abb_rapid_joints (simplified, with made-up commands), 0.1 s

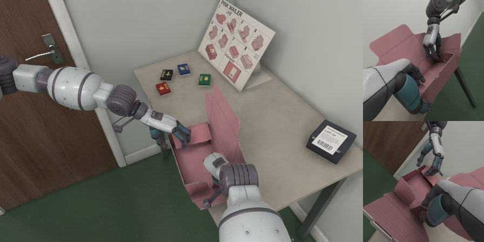R joints 101 48 -83 103 81 -42 -28, 754 -84 50, 25 1 -97, 24 97 7, 0, tips 21 47 152, 29 63 153, 5 64 154. L joints 103 59 -88 113 68 -31 11, 719 130 69, 16 -18 -97, -64 73 -24, 58, tips 21 -19 153, 30 -97 154, 6 -97 154. Torso joints 393. Base. Camera 390 -424 864, 39 57 -72, 78 -62 -7
T_ROB_R: MoveAbsJ [101.5,48.0,-83.5,103.0,80.9,-42.4,-27.8], v10, fine, tool0;
T_ROB_R: g_MoveTo 0.0;
T_ROB_R: Set_thumb [21.0,46.6,152.0];
T_ROB_R: Set_index [29.2,63.1,152.9];
T_ROB_R: Set_middle [5.2,63.7,154.1];
T_ROB_L: MoveAbsJ [103.0,58.9,-88.3,112.5,67.6,-30.8,11.0], v10, fine, tool0;
T_ROB_L: g_MoveTo 57.7;
T_ROB_L: Set_thumb [21.4,-18.8,153.1];
T_ROB_L: Set_index [29.7,-96.9,154.4];
T_ROB_L: Set_middle [5.7,-97.0,154.3];
Set_torso [392.7];
Set_base [0.0,0.0,0.0];

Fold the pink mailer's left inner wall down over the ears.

T_ROB_R: MoveAbsJ [101.2,47.8,-83.6,102.4,81.4,-42.3,-28.3], v40, fine, tool0;
T_ROB_R: Set_thumb [31.8,77.9,138.0];
T_ROB_R: Set_index [28.8,38.7,139.2];
T_ROB_R: Set_middle [6.6,52.2,148.4];
T_ROB_L: MoveAbsJ [102.8,58.7,-88.0,112.6,66.2,-31.4,12.7], v20, fine, tool0;
T_ROB_L: g_MoveTo 59.1;
T_ROB_L: Set_thumb [21.5,-17.7,153.1];
T_ROB_L: Set_index [29.6,-97.6,154.4];
T_ROB_L: Set_middle [5.7,-97.9,154.3];
Set_base [0.2,0.0,0.0];
